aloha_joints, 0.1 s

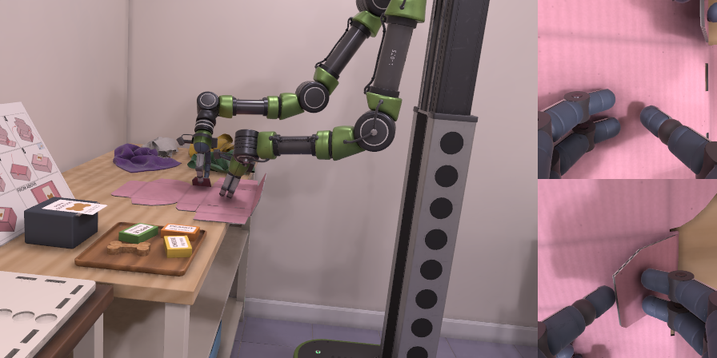R joints -10 24 63 40 -82 96, 593 -57 42, -1 0 -100, 1 -100 0, 20, tips 0 -18 143, 12 19 145, -12 18 145. L joints -11 -2 85 65 -67 71, 498 2 24, 32 -37 -87, -11 -93 35, 17, tips 0 19 145, 12 -18 146, -12 -12 144. Torso joints 747. Base. Camera 310 1495 414, 4 -97 -22, -99 -6 8
[-0.198, -0.032, 1.480, 1.127, -1.164, 1.247, 0.13, 0.000, 0.019, 0.145, 0.012, -0.018, 0.146, -0.012, -0.012, 0.144, -0.176, 0.412, 1.106, 0.699, -1.436, 1.670, 0.16, 0.000, -0.018, 0.143, 0.012, 0.019, 0.145, -0.012, 0.018, 0.145, 0.747, 0.000, 0.000, 0.000]

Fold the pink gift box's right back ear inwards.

[-0.198, -0.029, 1.448, 1.138, -1.152, 1.220, 0.25, 0.000, 0.019, 0.145, 0.012, -0.018, 0.146, -0.012, -0.043, 0.151, -0.134, 0.406, 1.154, 0.696, -1.507, 1.671, 0.12, 0.000, -0.017, 0.143, 0.012, 0.017, 0.145, -0.012, 0.016, 0.145, 0.747, 0.000, 0.000, 0.000]
